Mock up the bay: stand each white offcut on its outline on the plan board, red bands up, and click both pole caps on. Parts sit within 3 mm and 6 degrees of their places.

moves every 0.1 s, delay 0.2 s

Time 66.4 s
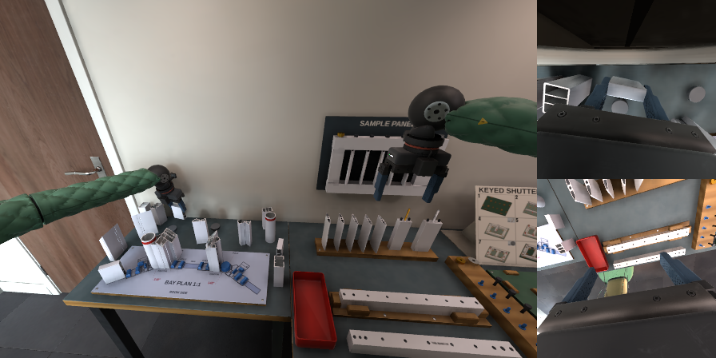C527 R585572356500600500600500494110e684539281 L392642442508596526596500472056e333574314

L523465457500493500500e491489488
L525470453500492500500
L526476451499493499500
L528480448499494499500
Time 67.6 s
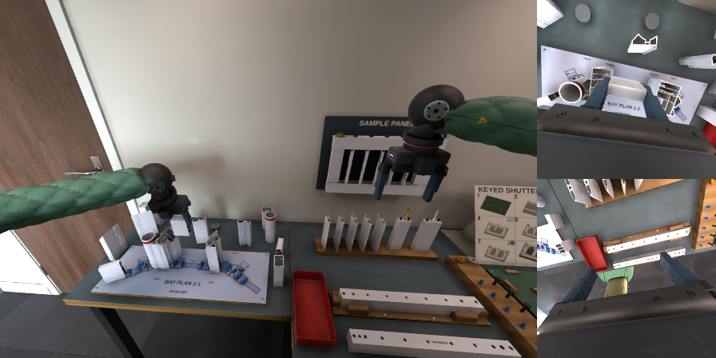C527 R585572357500600500600500494110e684539282 L423621385501596528600500494056e320566295

L504530492
L502519496
L500509498
L500501499
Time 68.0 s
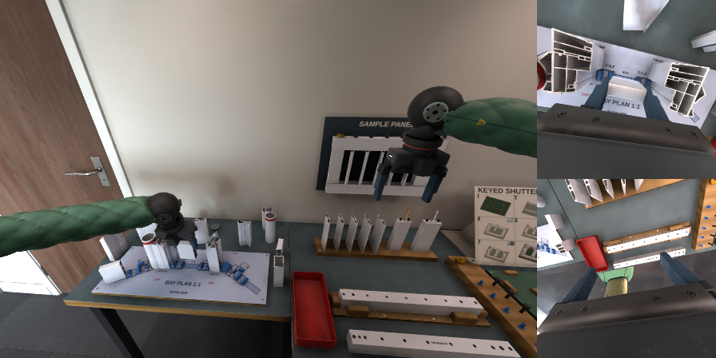C527 R585573357500600500600500494110e684539281 L428639377502596527600500494056e321572295

hold
hold
L501507500
L501515500500499500500
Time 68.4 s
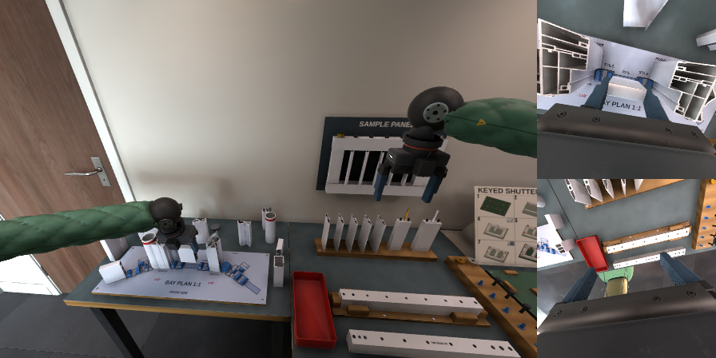C527 R585572357500600500600500494110e684539282 L428641377502596527600500494056e321572295

L500516500
L500512499
L500506498
hold
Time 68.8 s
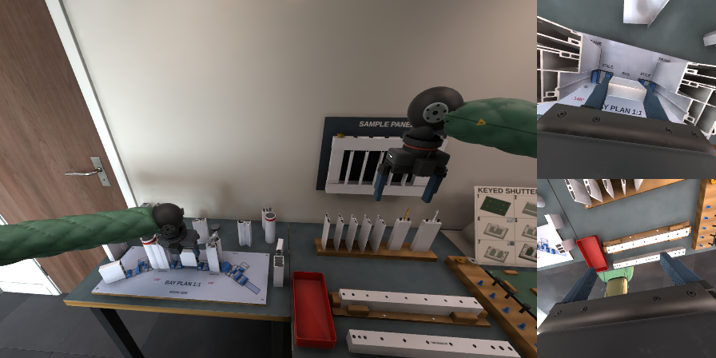C527 R585572357500600500600500494110e684539281 L428647377502596527600500494056e321574296

hold
hold
L500500500
L500502500500500500510
L500502499500500500508
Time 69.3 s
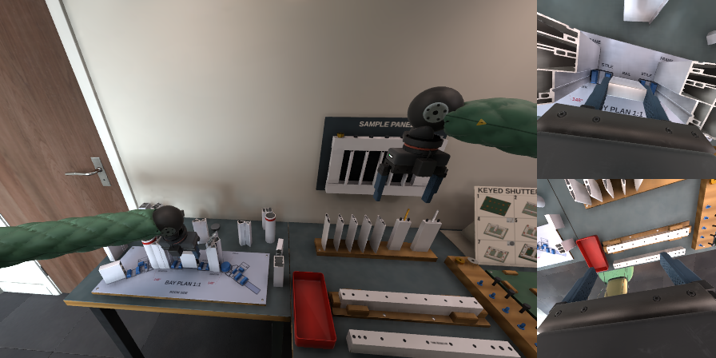C527 R585572357500600500600500494110e684539282 L428648377502596527600500495056e321575296

hold
hold
hold
hold
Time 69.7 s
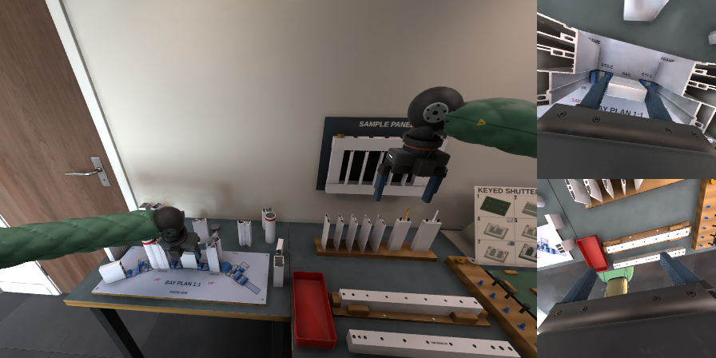C527 R585572357500600500600500494110e684539282 L428649377502596527600500494064e321575296

L500487499
L500473499
L500460500e501488503
L501453503498498500503e503484508
L501459514492493500500
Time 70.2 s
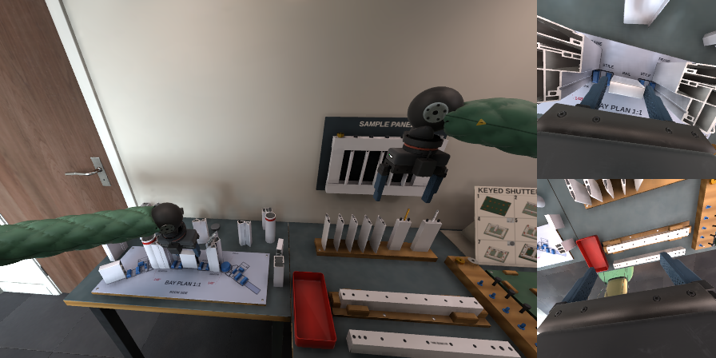C527 R585572357500600500600500494110e684539281 L428644377502596527600500495064e321574296

L501473527486488500500
L502487540484487500500
L503495548485487499500
L502500547489491499500e529503540
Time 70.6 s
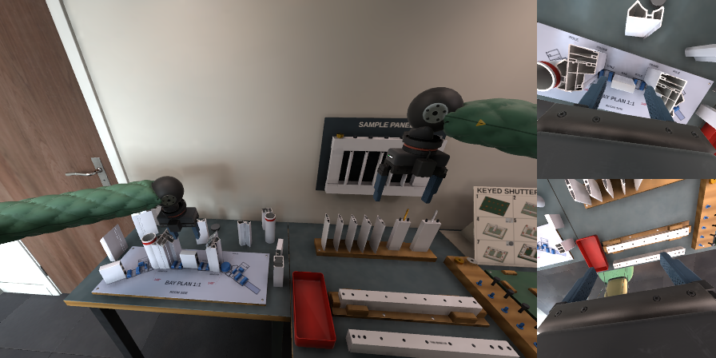C527 R585573357500600500600500494110e684539282 L428627386500599513600500507067e327568308

L501502541495495499500e525502532
L501502528e518502522
L501501517e512502515
L500499508e508503509
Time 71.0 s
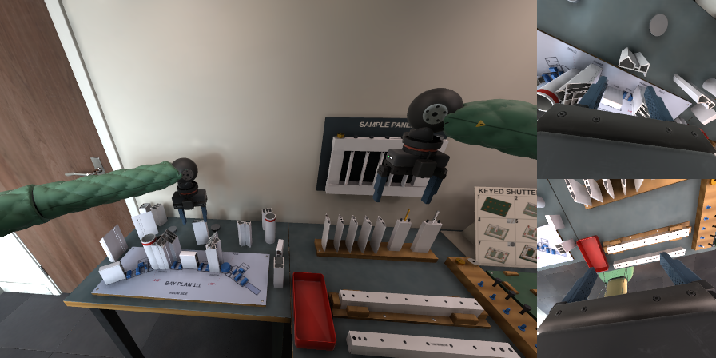C527 R585573356500600500600500494110e684539280 L429629405501600499598500518067e336569319

Le505502506
hold
hold
L500511500500501500500
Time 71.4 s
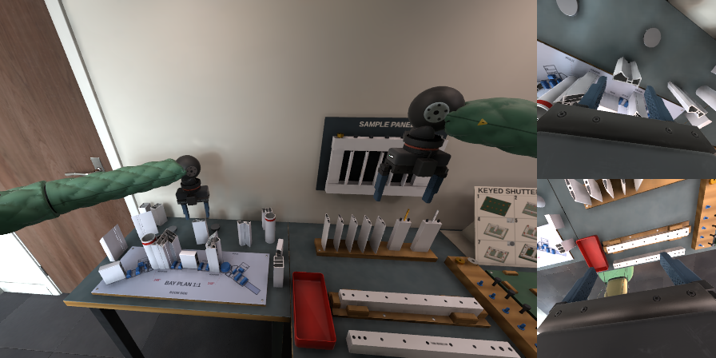C527 R585572356500600500600500494110e684539281 L429628408501600500598499518067e337568320

L500526499
L500527499
L500519499
L500509499
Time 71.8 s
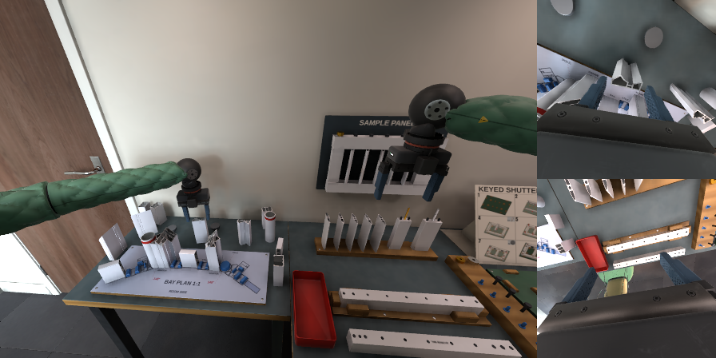C527 R585571357500600500600500494110e684539281 L429633408500600500598500518067e337569321

hold
hold
L499498499500500500481
L499499499
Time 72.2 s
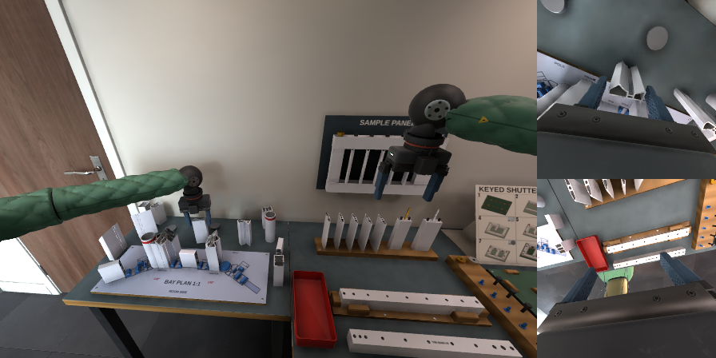C527 R585571356500600500600500494110e684539281 L429638408500600500598500517067e338572321

L500499499
hold
L500499499501500500491
hold
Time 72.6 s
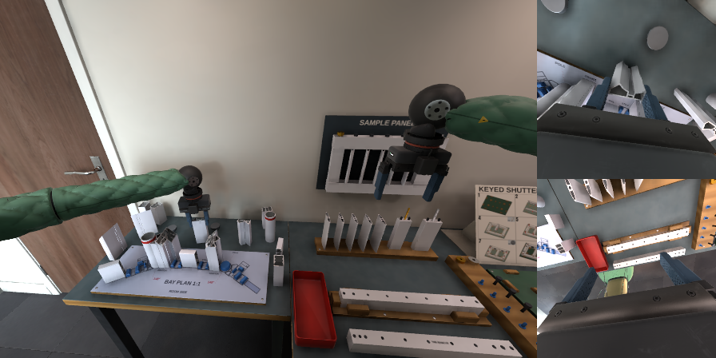C527 R585571357500600500600500494110e684539281 L429638408500600500598500517053e337572321

L500499499500500500500
hold
hold
L500486499500501500500
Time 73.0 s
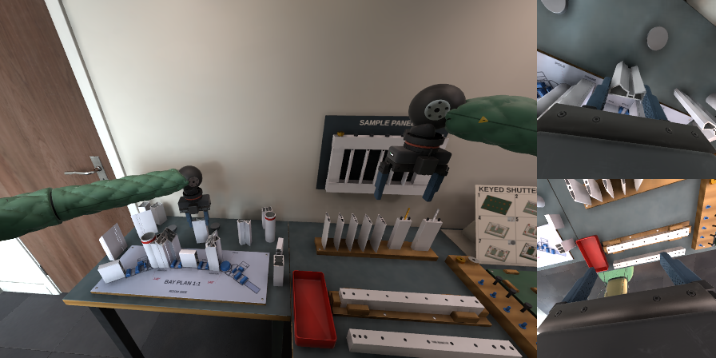C527 R585571357500600500600500494110e684539281 L429638408500600500598500517053e338572321

L499472498500502500500e502491503
L496458496500506500500e500485501
L494450494500512500500e497482498
L490450491500519500500e495483495
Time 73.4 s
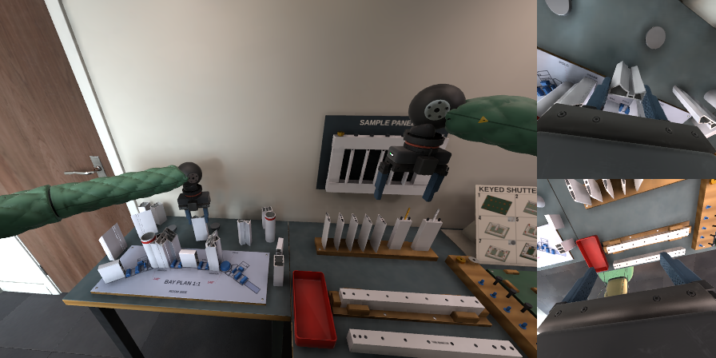C527 R585572356500600500600500494110e684539281 L429633408500600500599500516053e337570320

L486453488500525500500
L482459486500529500500
L479467483500532500500
L475472481500535500500
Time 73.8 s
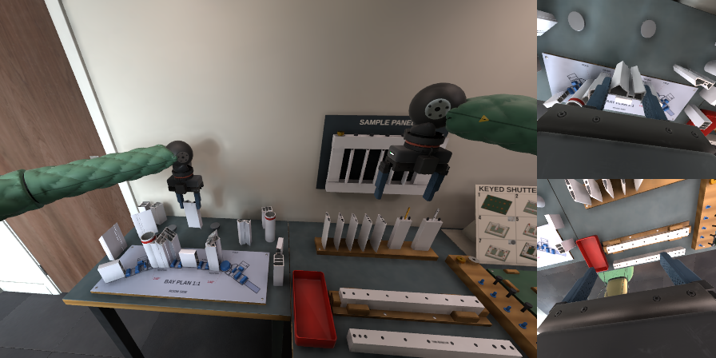C527 R585571357500600500600500494110e684539281 L424610404500600500599500484053e332561314

L474477479500535500500
L470481477500534500500e485496476
L468485474500532501500e484496473
L464489471500527501500e482498467
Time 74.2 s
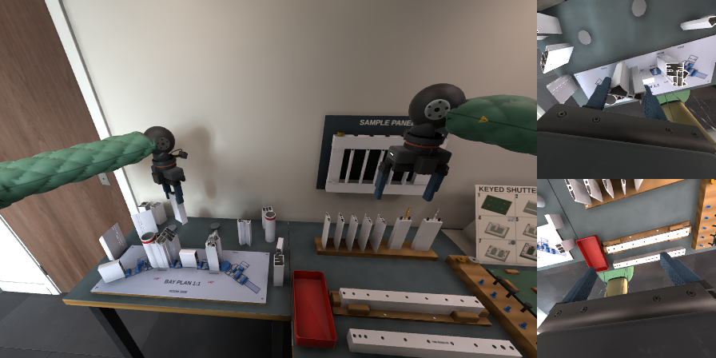C527 R585571357500600500600500494110e684538281 L413599396501600501577500437053e324558303

L460493468500523500500
L462498469499514500500
L467500473499506500500
L477501481500501500500
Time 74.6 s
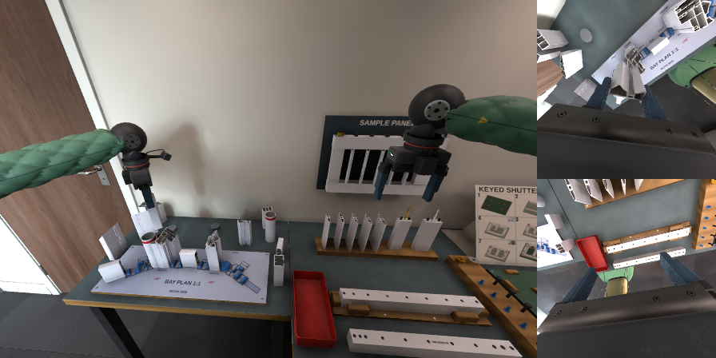C527 R585571357500600500600500494110e684539281 L399596385500600501551501414053e317558289

L485501488500498500500
L494500494
hold
hold
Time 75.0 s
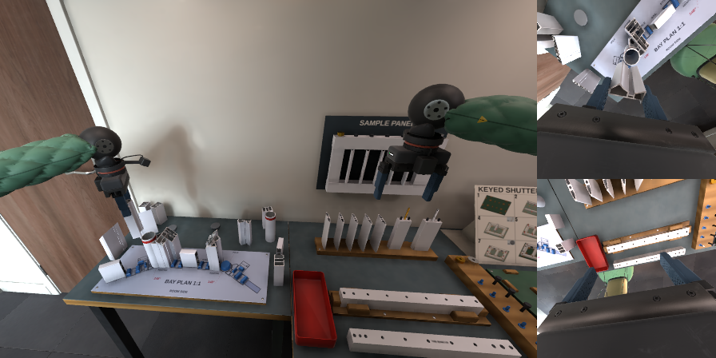C527 R585571357500600500600500494110e684539282 L388597377501600500548500412053e313560276

hold
hold
hold
hold
hold
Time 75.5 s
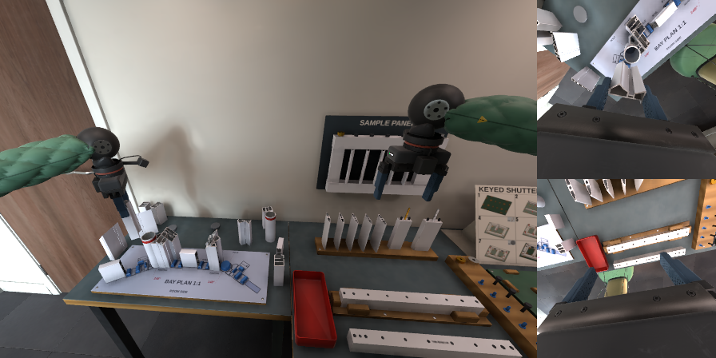C527 R585571357500600500600500494110e684539282 L388597376500600500548500412053e313560276

hold
L502507498
L502518498499499500500
L501529499
L501537500
L502544499
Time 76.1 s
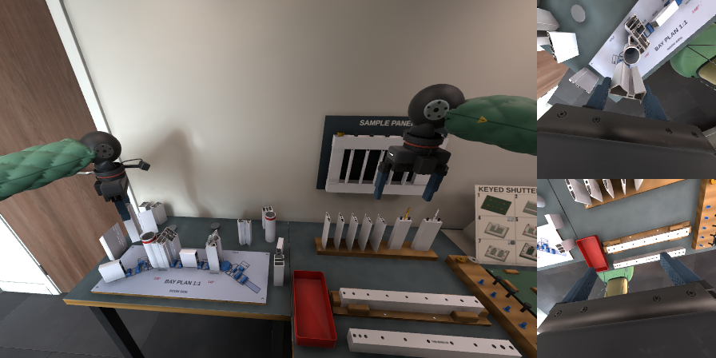C527 R585571357500600500600500494110e684539282 L388601376500600499548499413053e312560276

L502547499e501507505
L501544500e502506506
L501540500e503507508
L502529499
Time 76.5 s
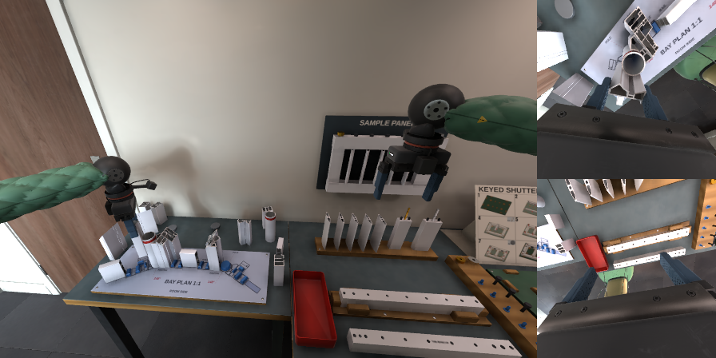C527 R585571357500600500600500494110e684539282 L388623376500600499549499413053e313564276

L502517499
L501507499
hold
hold
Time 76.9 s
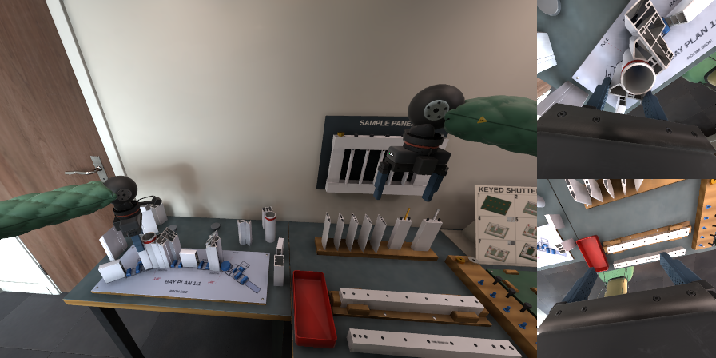C527 R585571357500600500600500494110e684539282 L389635377500600499549499413053e313566276

L500499499
L500501500500500501510
L500500500500500501509
hold
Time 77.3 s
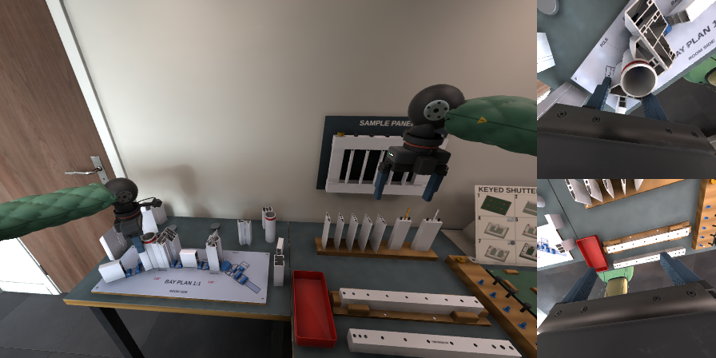C527 R585571357500600500600500494110e684539282 L388635377500600499549499413053e313566277

hold
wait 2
L501486499
L501471499
L500455499
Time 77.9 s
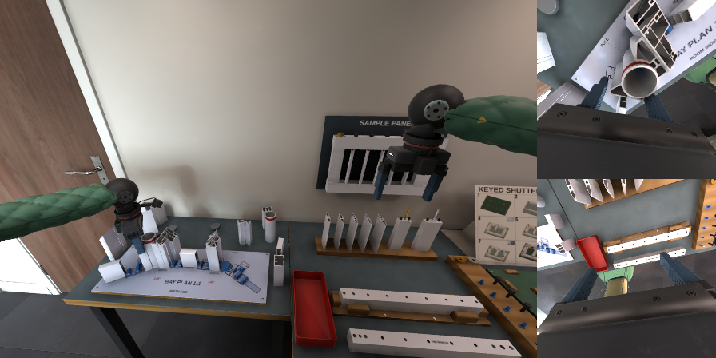C527 R585571357500600500600500494110e684539282 L388635377500600499549499413062e313566277

L498447500501503500526
L486454504501512500500
L473471509500521500500
L461489515500526500500
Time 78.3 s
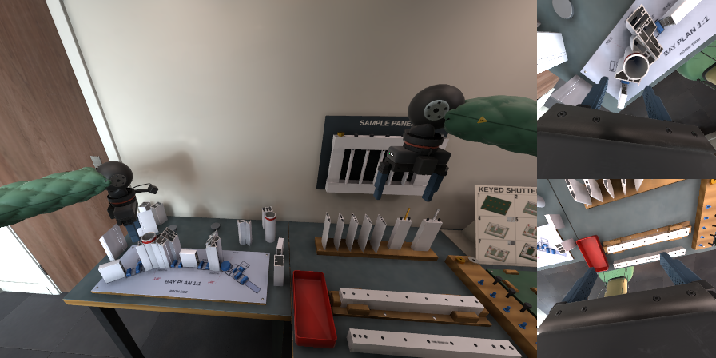C527 R585571357500600500600500494110e684539282 L388618377500600500547500412062e312564276

L454505517500527500500
L449515519500524500500e499501498
L448519520500519500500
L452521518501512500500
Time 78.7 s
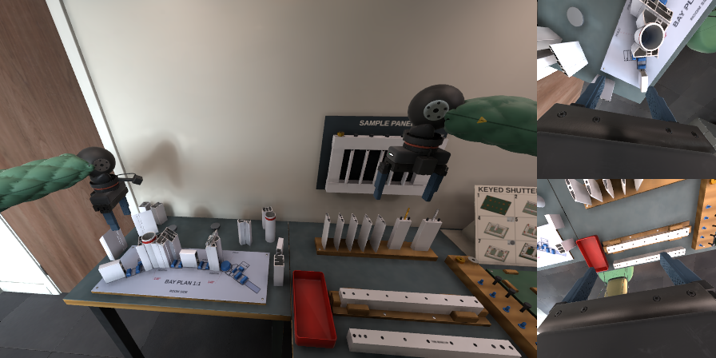C527 R585571357500600500600500494110e684539282 L372613383500600500514500401083e311563272

L456522515501506501500
L469516511
L480510507
L491503503
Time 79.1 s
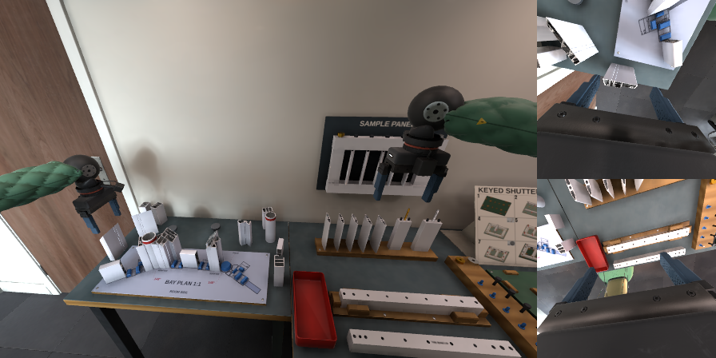C527 R585572357500600500600500494110e684539282 L351623391501600500494500400088e311565271

hold
L501498499
hold
L501500499
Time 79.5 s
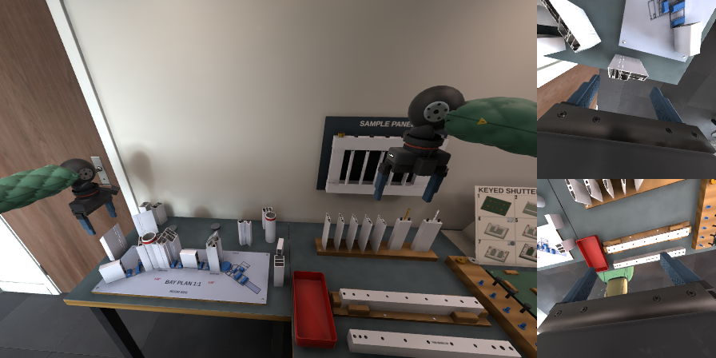C527 R585572357500600500600500494110e684539281 L346626393500600500494500400088e311565271

L501509499500499500500
L500519499
L500528499
L501530499e502503509
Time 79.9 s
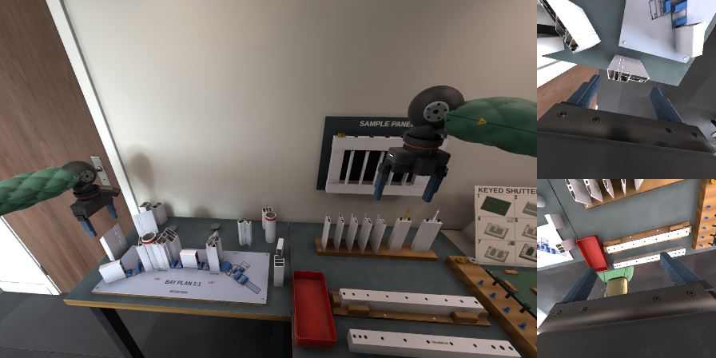C527 R585572357500600500600500494110e684539282 L346629393500600500494500400088e311565271

L501523499
L501512499
L502505499
hold
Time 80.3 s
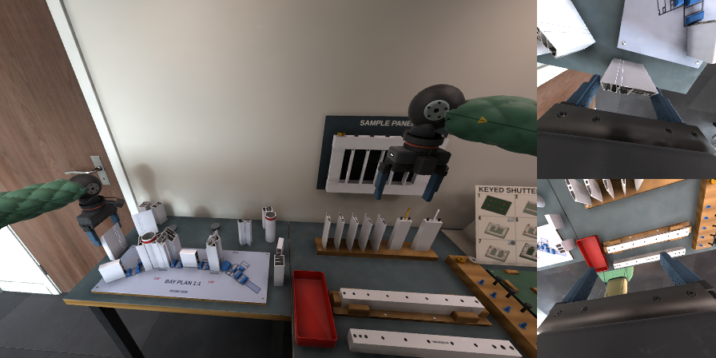C527 R585571357500600500600500494110e684539281 L345640393500600500495500400088e312566272

L501498499
L500498499500500500481
hold
L501498499
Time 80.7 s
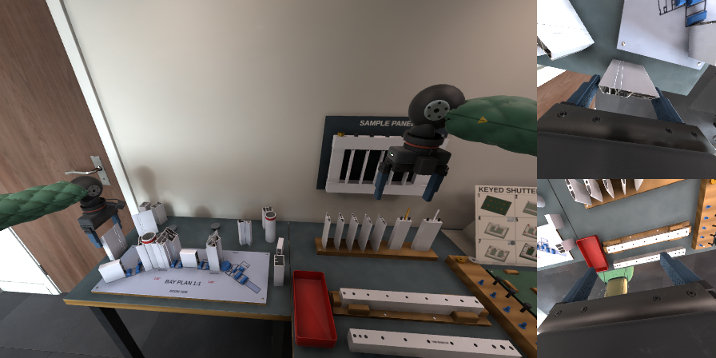C527 R585571357500600500600500494110e684539282 L345641393500600500495500400086e312566272

hold
hold
L501498499500500500491
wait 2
L501485499
L503470498500498500500
L510455494500491500500
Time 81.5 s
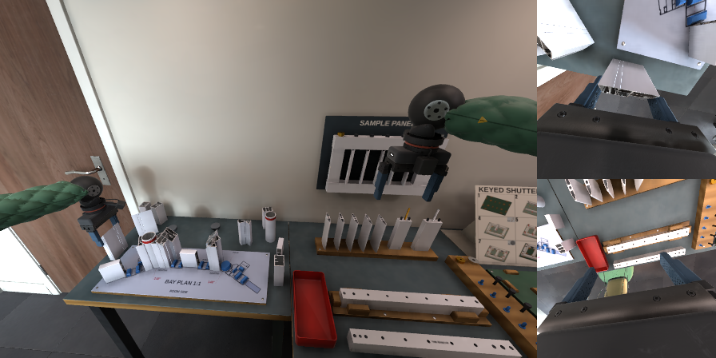C527 R585571357500600500600500494110e684539282 L346641393500600500495500400074e312566272

L519447490500483500500
L528448486500478500500
L535455483500475500500
L541461480500475500500
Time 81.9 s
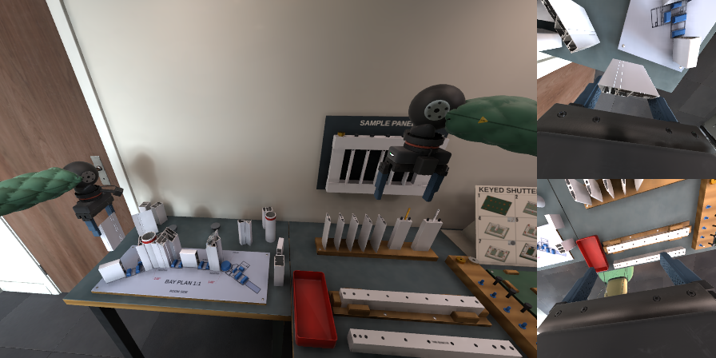C527 R585571357500600500600500494110e685539281 L350625391500600500508500400074e311564270

L545467478499478500500
Re498501505 L547474477499485499500e503494510
L543482479500493499500
L532489484
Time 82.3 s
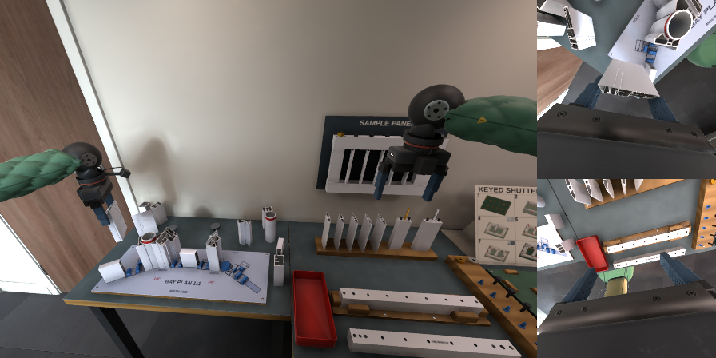C527 R585571357500600500600500494110e684539282 L367608383499600500543501410074e311562270

L519497490
L508500495
hold
L501498499
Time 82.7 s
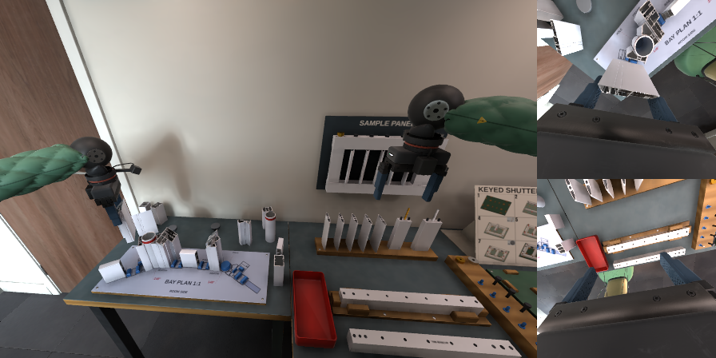C527 R585571357500600500600500494110e684539282 L380604377500600500548500412074e311561271

hold
hold
hold
L501509499
L500521499500501500500
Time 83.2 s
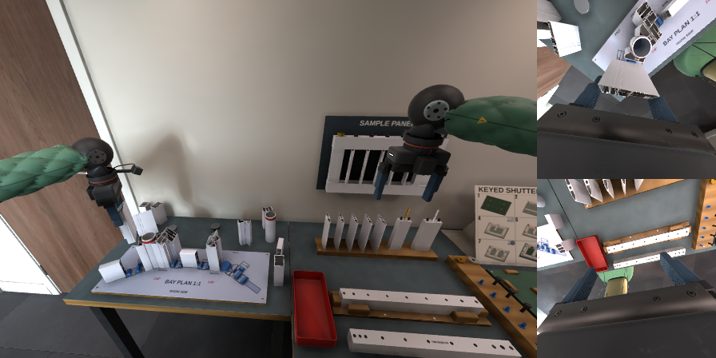C527 R585571357500600500600500494110e684539282 L381604377500600500548500412074e311561271

L500532499
L502540499
L502546499
L502546499
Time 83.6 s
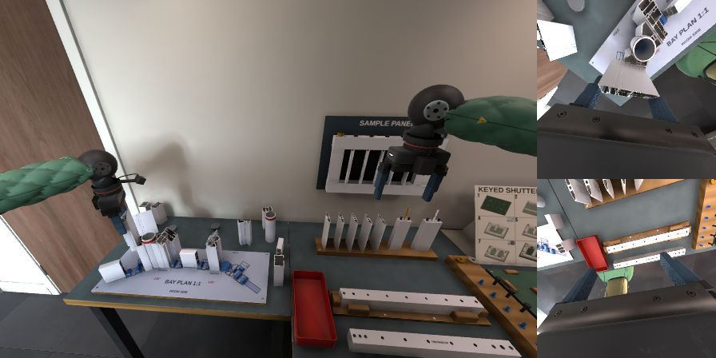C527 R585571357500600500600500494110e684539282 L381615377500600500547500412074e311563271

L502538499
L502528499
L501518499e502501508
L501511499
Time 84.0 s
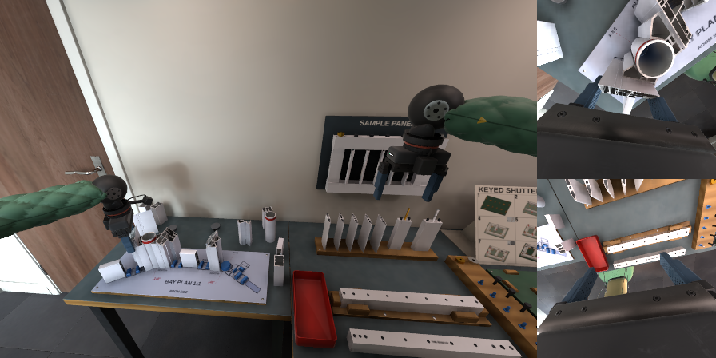C527 R585571357500600500600500494110e684539282 L381635377500600500547500412074e311567272

L501505499
hold
hold
L501499499500500500510
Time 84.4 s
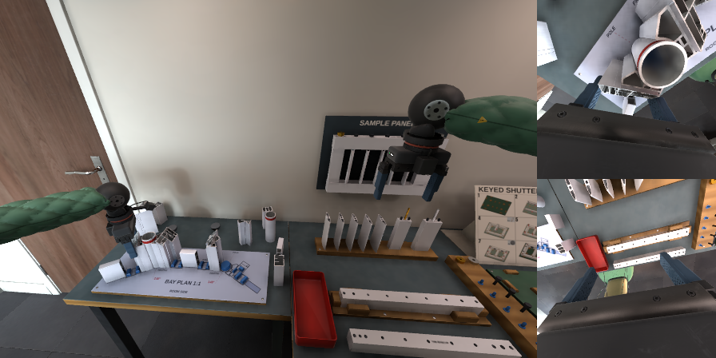C527 R585571357500600500600500494110e684539282 L381638377500600500547500412074e311566272

L501499499500500500509
hold
hold
hold
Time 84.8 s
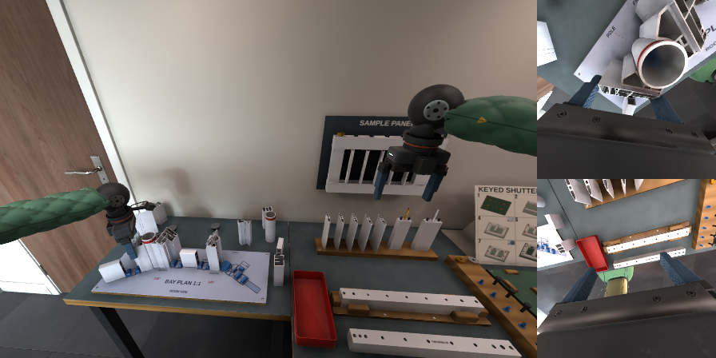C527 R585571357500600500600500494110e684539282 L381639377500600500547500412083e311566272

hold
L501487499
L501474499
L501457499
L500448501500498500462
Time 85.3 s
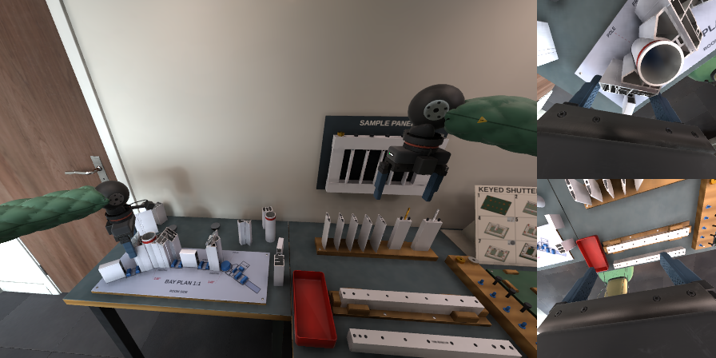C527 R585571357500600500600500494110e684539282 L381635377501600500547500412083e311566272

L498451512501491499500
L496461524502484497500
L494476536503477496500
L492490545504473496500e509499529
